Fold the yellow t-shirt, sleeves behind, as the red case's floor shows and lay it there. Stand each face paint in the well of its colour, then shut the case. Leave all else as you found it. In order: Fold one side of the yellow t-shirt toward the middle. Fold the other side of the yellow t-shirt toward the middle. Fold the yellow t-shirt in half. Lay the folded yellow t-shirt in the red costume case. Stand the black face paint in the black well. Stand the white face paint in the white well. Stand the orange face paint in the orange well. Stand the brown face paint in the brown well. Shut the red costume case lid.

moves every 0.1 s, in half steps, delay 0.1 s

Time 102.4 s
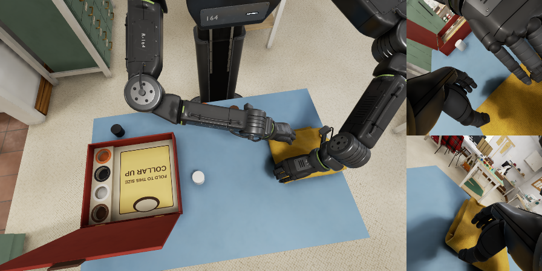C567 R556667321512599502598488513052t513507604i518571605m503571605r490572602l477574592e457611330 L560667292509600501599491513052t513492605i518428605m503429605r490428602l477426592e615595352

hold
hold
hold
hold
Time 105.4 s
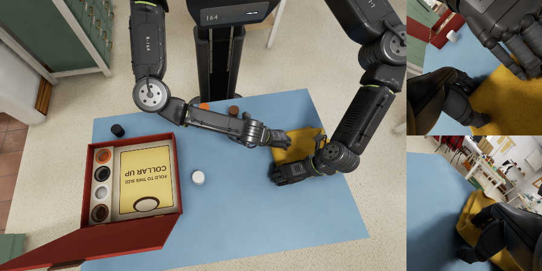C567 R557678320513599502598487513052t513507604i518571605m504572605r490572602l477574592e460616333 L562678292509600501599491513052t513493605i518428605m503429605r490428602l477426592e611602352

R500504502
L501506504
Ri501500499
Rt500501500 Lt500499500
hold
Rm500501501
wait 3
Rm501501500
Lm500499501
Rt499501501
Ri500500501m500501501
hold
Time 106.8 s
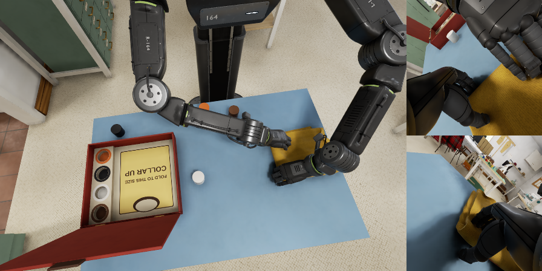C567 R557678320513599502598487513052t513507604i518572605m504572605r490572602l477574592e460617333 L562678292509600501599491513052t512493604i518428605m503428605r490428602l477426592e611602352

R500506502
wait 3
Rt499501499i500500499 Lm501499500
Lt501499500
hold
Rm500502501
hold
Rt499500500
hold
hold
Lm500499500
Ri500500501
Rm500502500
Lt501498501m499499501
hold
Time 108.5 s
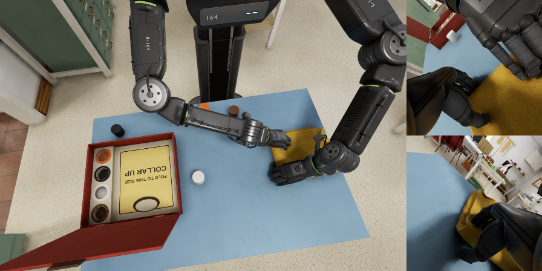C567 R557678320513599501598487513052t512507604i518572606m503572605r490572602l477574592e460617333 L562678292509600501599491513053t513493604i518428605m504428605r490428602l477426592e611602352

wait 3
Ri500500499
Rm500501501 Lt501499500
Rt500500501
hold
Rt500501500i500499500l500501499 Lt501500500i500501500m500501500l500499500
R502506502502500502500t500503499i500494500m500495500r500495500l500497500 L502506502500500502500t501496500i500505500m500505500r500505500l500504500
R504504503501500504500 L505506503t500496500
